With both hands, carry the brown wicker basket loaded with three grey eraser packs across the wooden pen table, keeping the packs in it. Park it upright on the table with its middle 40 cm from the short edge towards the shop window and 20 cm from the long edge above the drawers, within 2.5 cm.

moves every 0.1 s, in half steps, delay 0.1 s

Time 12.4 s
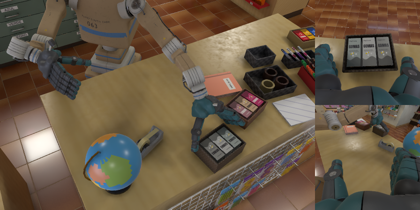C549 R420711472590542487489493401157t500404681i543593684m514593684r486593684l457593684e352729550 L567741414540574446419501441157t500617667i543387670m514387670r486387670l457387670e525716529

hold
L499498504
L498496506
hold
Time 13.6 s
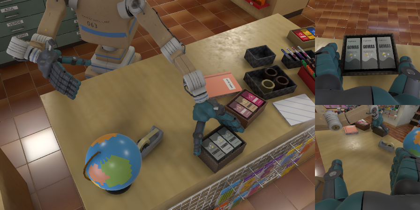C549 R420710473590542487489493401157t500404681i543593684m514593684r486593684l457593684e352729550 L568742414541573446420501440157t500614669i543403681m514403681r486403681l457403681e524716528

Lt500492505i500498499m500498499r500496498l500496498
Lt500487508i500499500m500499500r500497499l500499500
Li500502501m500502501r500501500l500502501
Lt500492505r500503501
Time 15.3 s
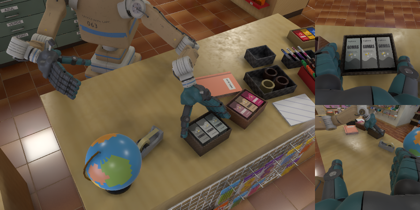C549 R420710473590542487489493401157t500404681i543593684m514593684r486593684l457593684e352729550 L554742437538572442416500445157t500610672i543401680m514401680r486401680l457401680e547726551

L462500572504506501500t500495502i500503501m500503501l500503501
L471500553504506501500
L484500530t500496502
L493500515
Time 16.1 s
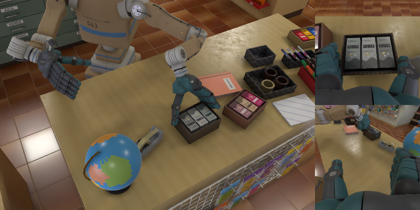C549 R420710472590542487489493401157t500404681i543593684m514593684r486593684l457593684e352729550 L547742448535573441414500448157t500609672i543402681m514402681r486402681l457402681e555719560

L499496507t500501500i500499500m500499500r500499500l500499500
L501494506t500501499i500499499m500499499r500499499l500499499
L499492504t500502498i500498498m500498498r500498498l500498498
L499488504t500502498i500497498m500497498r500497498l500497498
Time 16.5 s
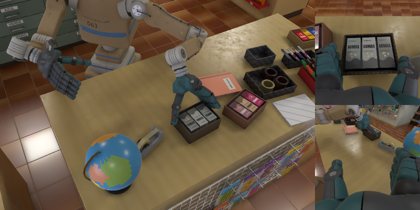C549 R420710472590542487489493401157t500404681i543593684m514593684r486593684l457593684e352729550 L547742448535573442414500448157t500611671i543401680m514401680r486401680l457401680e555719560

L499472504t500506495i500493495m500493495r500493495l500493495
L499458504t500509493i500486491m500486491r500486491l500486491
L499446504t500507495i500487491m500487491r500487491l500487491
L501444506t500503497
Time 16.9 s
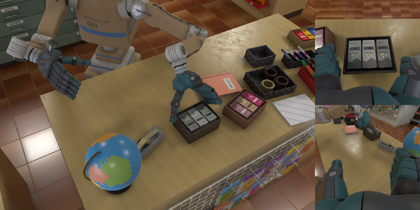C549 R420710473590542487489493401157t500404681i543593684m514593684r486593684l457593684e352729550 L547735448535573442414500449157t500617666i543390673m514390673r486390673l457390673e555716559

L503450505501508498500t500499500
L506462505505518497500t500499501
L508478506507526495500
L509488507508532493500
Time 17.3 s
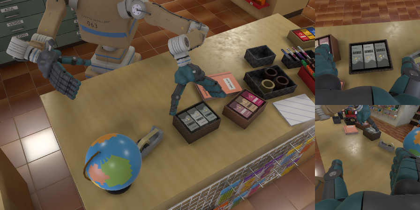C549 R420710472590542487489493401157t500404681i543593684m514593684r486593684l457593684e352729550 L548727449530575440409504459157t500617666i543386670m514386670r486386670l457386670e557709560

L511494509509536492500
L511494509509536492500
L511494509508534493500
L510494510508534493500
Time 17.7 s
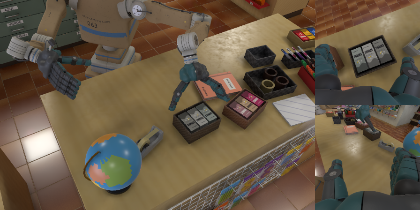C549 R420710472590542487489493401157t500404681i543593684m514593684r486593684l457593684e352729550 L550727449518577439402512485157t500617666i543386670m514386670r486386670l457386670e560699567

L511492511508534493500
L510494510508534493500
L511494509508534493500
L511496509509534492500
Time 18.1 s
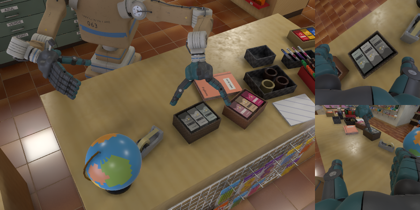C549 R420710473590542487489493401157t500404681i543593684m514593684r486593684l457593684e352729550 L552726450507580441402517512157t500617666i543386670m514386670r486386670l457386670e560695569

L509496507509534492500
L507498508509534492500
L509496507509534492500
L509496507509534492500
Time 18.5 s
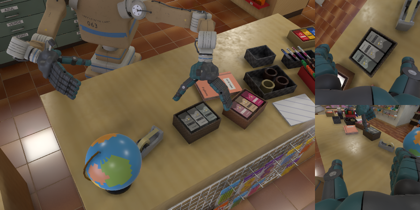C549 R420710472590542487489493401157t500404681i543593684m514593684r486593684l457593684e352729550 L554726450496584446410521539157t500617666i543386670m514386670r486386670l457386670e558700564

L509498507509534492500
L508498506509534492500
L508498506509532492500
L508498506509532492500
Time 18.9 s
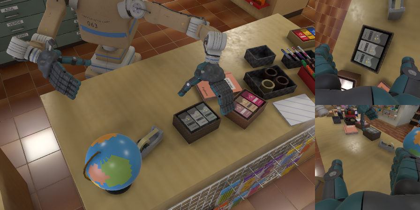C549 R420710472590542487489493401157t500404681i543593684m514593684r486593684l457593684e352729550 L556727450488588454425522562157t500617666i543386670m514386670r486386670l457386670e554704556

L508498506509534492500
L506498505509532492500
L503500505506526492500
L502500507505518494500
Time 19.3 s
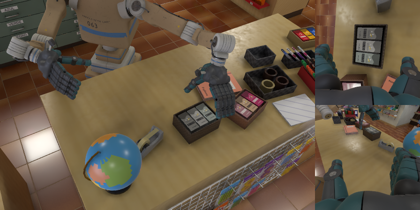C549 R420711472590542487489493401157t500404681i543593684m514593684r486593684l457593684e352729550 L557727450482591463443521580157t500617666i543386670m514386670r486386670l457386670e547703546

L502498507502508497500
hold
hold
hold
hold
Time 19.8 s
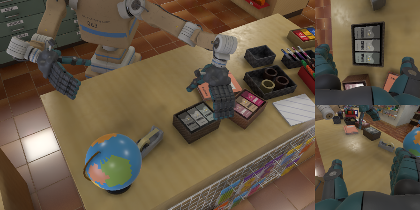C549 R420710472590542487489493401157t500404681i543593684m514593684r486593684l457593684e352729550 L558728451482592465446520582157t500617666i543386670m514386670r486386670l457386670e545703545

hold
L498494509
L497492510
hold
hold
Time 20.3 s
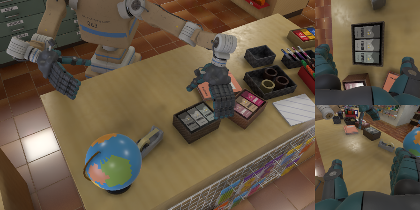C549 R420710473590542487489493401157t500404681i543593684m514593684r486593684l457593684e352729550 L558727451482592465446521582157t500617666i543386670m514386670r486386670l457386670e546703545

hold
R508508499 L494514501t500493505i500505504m500505504r500505504l500505504
R519520495501500498500 L494530498t500487509i500511508m500511508r500511508l500511508
R529532489504500498500 L494540495500502500500t500486510i500512509m500512509r500512509l500512509
R532538485 L495538493t500488509i500513509m500513509r500513509l500513509
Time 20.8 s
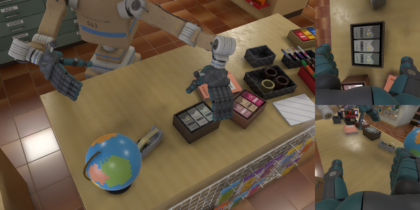C549 R423714471590541487489494401157t500404681i543593684m514593684r486593684l457593684e355730550 L557732450482592465446520582157t500612670i543392674m514392674r486392674l457392674e546706545

R535540484503500500500 L492536494t500490507i500512508m500512508r500512508l500512508
R534538486504502498500 L492538494t500488506i500513505m500513505r500513505l500513505
R535538487504502498500 L492538494t500485505i500514503m500514503r500514503l500514503
R535540487503502500500 L494536495t500484503i500513501m500513501r500513501l500513501
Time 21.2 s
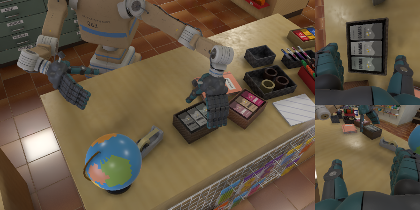C549 R431723467591541488489497401157t500404681i543593684m514593684r486593684l457593684e361731550 L556741447482592466447520582157t500600679i543407683m514407683r486407683l457407683e545710545

R535540487503502500500 L494526498t500489501i500512500m500512500r500512500l500512500
R534538486503502500500 L494514501t500489500i500511500m500511500r500511500l500511500
R527530491503502500500 L496504505t500490499i500511500m500511500r500511500l500497500
R518520496 Lt500490499i500511500m500511500r500498500
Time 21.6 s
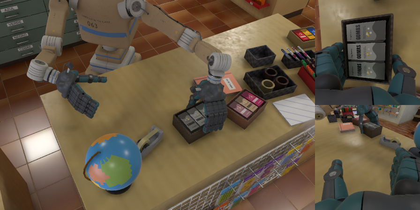C549 R439732463591541489489500401157t500404681i543593684m514593684r486593684l457593684e367729549 L555746446482592465447521582138t500585681i543421684m514421684r486421684l457421684e545712545

R510508500501502498500 Lt500495500i500499500m500505500
Lt500498501i500501500m500501500r500502500l500501500
Lt500491503i500505501m500505501r500506501l500505501
Lt500483504i500510501m500509501r500510501l500510501
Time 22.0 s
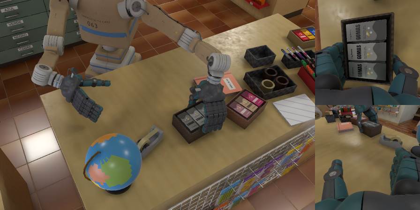C549 R441735462591540489488501401157t500404681i543593684m514593684r486593684l457593684e368729549 L555747446482592465447521582135t500582680i543421684m514421684r486421684l457421684e545712545

Lt500480503m500509501
L497496508t500480503i500509501m500509501r500509501l500509501
L485496519498504499500
L470496532498510499500
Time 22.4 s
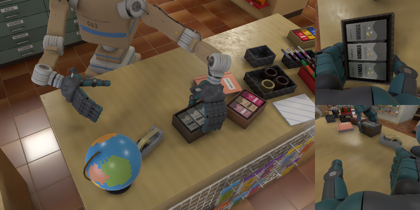C549 R441735462591540489488501401157t500404681i543593684m514593684r486593684l457593684e368729549 L555747446482592466447520583131t500581681i543424684m514424684r486424684l457424684e546713546

L452496549497516500500
L434496558497522500500
L425496560500524500500
R498496506 L418496556500526500500
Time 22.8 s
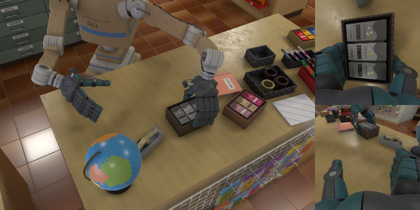C549 R441735462591540489488501401157t500404681i543593684m514593684r486593684l457593684e368729549 L544747456478592468458521589131t500581681i543424684m514424684r486424684l457424684e555712558

L416496546499526502500
L414496539499524502500
L413496531499524502500
L409496523499524502500
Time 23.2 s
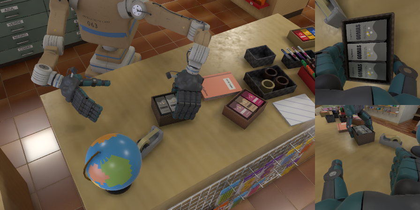C549 R441735462591540489488501401157t500404681i543593684m514593684r486593684l457593684e368729549 L525747465472592473475520595131t500581681i543424684m514424684r486424684l457424684e557711561

L406496510499524502500
L406496500497524500500
L406496490499522502500
L408496481499522502500
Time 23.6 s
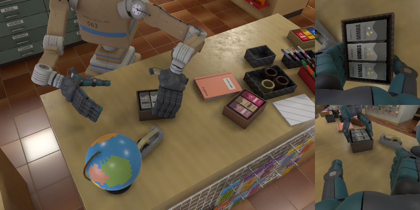C549 R441735462591540489488501401157t500404681i543593684m514593684r486593684l457593684e368729549 L506747466468592478492520598131t500581681i543424684m514424684r486424684l457424684e549721551

L409496474497522500500
L414496471498522499500
L431496471499518502500
L452496480499512502500
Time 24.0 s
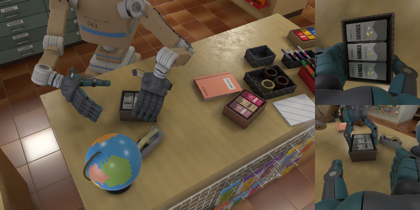C549 R441735462591540489488501401157t500404681i543593684m514593684r486593684l457593684e368729550 L487746460465592484509520598131t500581681i543424684m514424684r486424684l457424684e531730537

L478496493
L493496499
hold
hold
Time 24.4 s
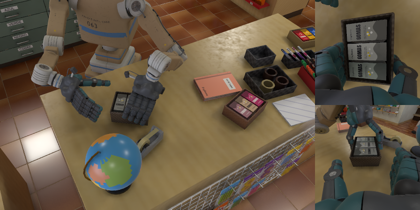C549 R441735462591540489488501401157t500404681i543593684m514593684r486593684l457593684e368729550 L482746458464592485512520597131t500581681i543424684m514424684r486424684l457424684e528730534

hold
hold
L499496502
hold
R499496507
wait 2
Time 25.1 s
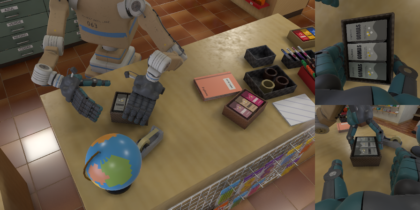C549 R441735462591540489488501401157t500404681i543593684m514593684r486593684l457593684e368729550 L482746458464592485512520597131t500581681i543424684m514424684r486424684l457424684e528730534

R522508507500498500500t500502500i500498500m500498500r500498500l500498500
R545520507500494500500t500508500i500492500m500492500r500492500l500492500
R557524509t500511500i500488500m500488500r500488500l500488500
R551524509499496502500t500511500i500489500m500489500r500489500l500489500 L500496503
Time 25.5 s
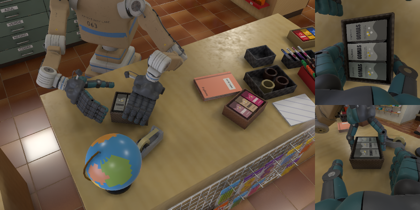C549 R449739462591540492491501400151t500410681i543586684m514586684r486586684l457586684e373726549 L482746458464592485512520597131t500581681i543424684m514424684r486424684l457424684e528730534

R538518510t500510499i500489500m500489500r500489500l500489500
R523508510t500509499i500489500m500489500r500489500l500489500
R508502509t500509499i500490499m500490499r500490499l500490499
Rt500509499i500497499m500497499r500503499l500497499
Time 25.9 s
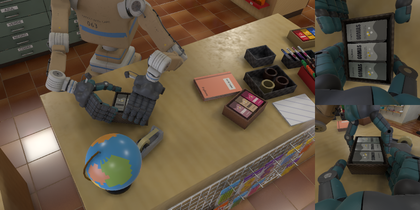C549 R455742462591541492492500400128t500421681i543574684m514574684r486574684l457574684e377723549 L482746458464592485512520597131t500581681i543424684m514424684r486424684l457424684e528730534

Rt500499500i500496500m500501500r500505500l500503500
Rt500503501i500498501m500498501r500498501l500498501
Rt500510502i500494501m500494501r500493501l500493501 L498496503
R499496512501500498500t500518502i500490501m500490501r500490501l500490501
Rt500520502r500490501
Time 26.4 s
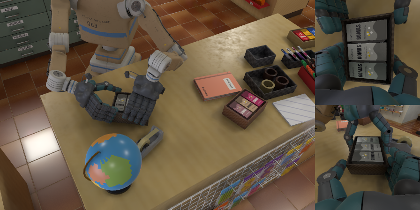C549 R455742462591541492491500400126t500422681i543574684m514574684r486574684l457574684e377724549 L482746458464592485512520597131t500581681i543424684m514424684r486424684l457424684e528730534

R500494513t500520502i500490501m500490501r500489501l500490501
R500484513 L499484502
R500470513 L499470504
R496452518500498500500 L497452510
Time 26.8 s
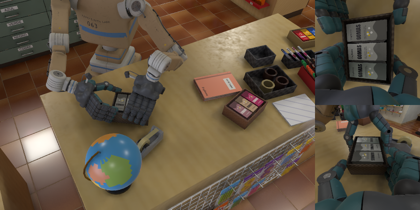C549 R456741462591541492491500400124t500424681i543573684m514573684r486573683l457573684e377724549 L483745458464592486512520597131t500581681i543424684m514424684r486424684l457424684e527729534

R495442526500496500500 L494440521497496500500
R491448541501492498500 L491446541497492500500
R491462554501488498500 L492458559498490499500
R490480561501488498500 L490476568500488500500
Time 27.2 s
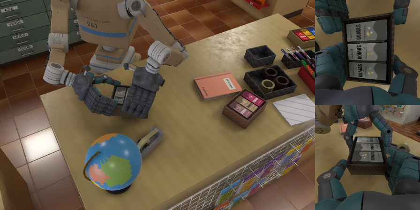C549 R454731467591541495495500400124t500424681i543573684m514573684r486573683l457573684e375727549 L481736464464592484508520598131t500581681i543424684m514424684r486424684l457424684e532725536

R489490560501486498500 L490488568499486502500
R489498560501486498500 L490494568499486502500
R489498560501486498500 L490494568500486500500
R489506560503486500500 L489504570500486500500
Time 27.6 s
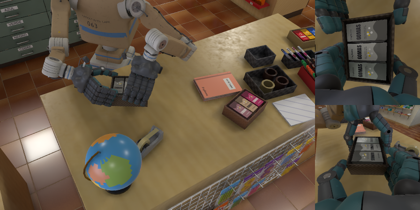C549 R452729479591541503503499400124t500424681i543573683m514573683r486573683l457573683e373736552 L479734478466592480500521598131t500581680i543424684m514425684r486424684l457425684e544721545

R490516555503486500500 L488514564499488502500
R494530543503490500500 L493528548500490503500
R497540526503494500500 L496536528
R500540513 L499538512500496500500
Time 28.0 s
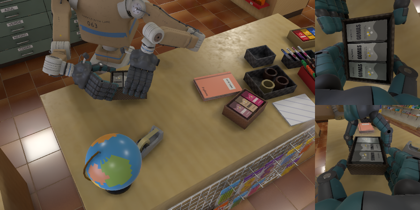C549 R450735489591541509511499401124t500424681i543573683m514573683r486573683l457573683e374744556 L477739490468592478492521598131t500581680i543425684m514425684r486425684l457425684e553716555

R499534507 L499530504
R499522504501498498500 L499520502
R501516506 L500512500
L500504500
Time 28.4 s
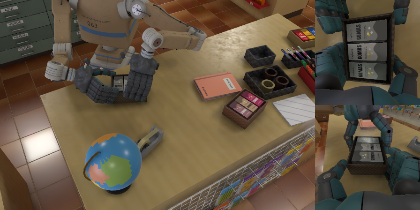C549 R450742489591540510512500401124t500424681i543573683m514573683r486573683l457573683e374747558 L477746491468592478492520598131t500581680i543425684m514425684r486425684l457425684e553719557

hold
hold
R500500503t500514502i500493501m500493501r500492501l500492501 L500500500t500485503i500505501m500505501r500505501l500505501
Rt500505500i500498500m500498500r500497500l500497500 Lt500495501i500502500m500502500r500502500l500502500
R498500503t500499500i500501500m500501500r500501500l500501500 L502498501t500501500i500499500m500499500r500499500l500499500
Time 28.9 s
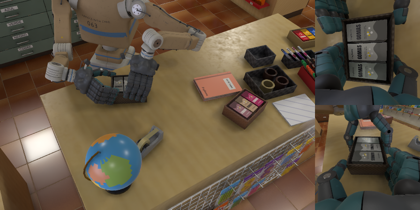C549 R450742489591540511512500401125t500424680i543574683m514574683r486574683l457574683e374747558 L477747491468592478492520598132t500582680i543424683m514424683r486424683l457424683e553720557

R496498502t500499500i500501500m500501500r500501500l500501500 L502496501t500501500i500499500m500499500r500499500l500499500
R493496502t500498500i500502500m500502500r500502500l500502500 L503494502t500501500i500498500m500498500r500498500l500498500
R489494501t500498500i500502500m500502500r500502500l500502500 L505488504t500502500i500497500m500497500r500497500l500497500
R474484500t500494500i500505500m500505500r500506500l500505500 L509468507t500505500i500493500m500493500r500492500l500493500
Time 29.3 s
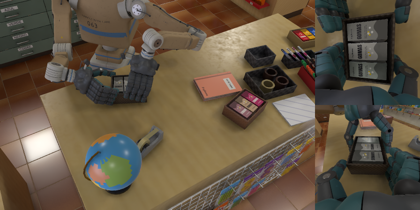C549 R449742489591540511512500401129t500421680i543576683m514576683r486576683l457576683e373747558 L478746491468592478491520597136t500584680i543422683m514422683r486422683l457422683e554718558

R458470498t500488500i500508500m500508500r500510500l500508500 L513446510t500509501i500489500m500489500r500489500l500489500
R444456497t500485500i500509501m500509501r500510501l500509501 L518428509t500512500i500491501m500491501r500491501l500491501
R438450495t500489502i500512501m500512501r500512501l500512501 L522418504t500508501
R442448496t500494501 L519418495t500505500i500495500m500495500r500495500l500495500
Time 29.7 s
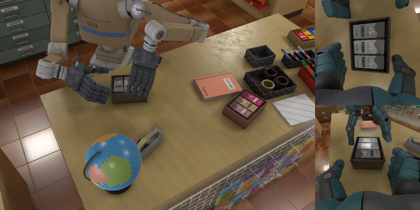C549 R438734488591540511512500401153t500408680i543587684m514587684r486587684l457587684e366743555 L481732492468592477491521597157t500595680i543412684m514412684r486412684l457412684e556705560

R452452496t500496500 L514426488t500501500i500495499m500495499r500495499l500495499
R466462498i500503499m500503499r500503499l500503499 L511442486
R477470500 L507460488i500498500m500498500r500498500l500498500
R488482503 L504478495
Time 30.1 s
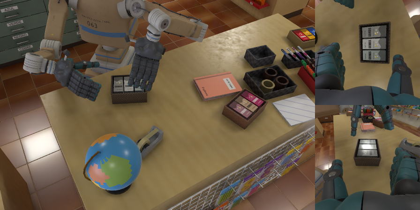C549 R430727487591540511512500401157t500404681i543593683m514593683r486593683l457593683e360738553 L484720488468592478491521597157t500596680i543407683m514407683r486407683l457407683e552705554

hold
hold
hold
hold
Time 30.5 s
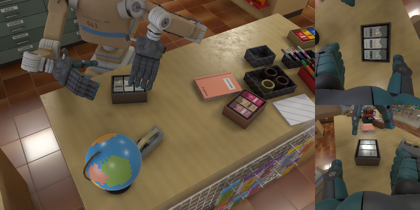C549 R430726487591540511512500401157t500404680i543593683m514593683r486593683l457593683e360738553 L484719488468592478491521597157t500596680i543407684m514407684r486407684l457407684e552705553

hold
hold
L500498503
hold
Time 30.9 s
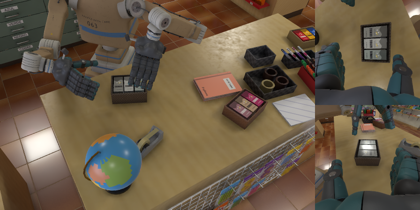C549 R430726487591540511512500401157t500404680i543593683m514593683r486593683l457593683e360738553 L484719488468592478491521597157t500596680i543407684m514407684r486407684l457407684e551705553

hold
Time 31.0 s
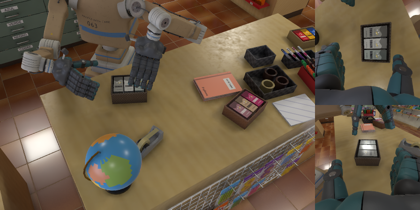C549 R430726487591540511512500401157t500404680i543593683m514593683r486593683l457593683e360738553 L484719488468592478491521597157t500596680i543407684m514407684r486407684l457407684e551705553

hold
hold
hold
hold
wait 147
done
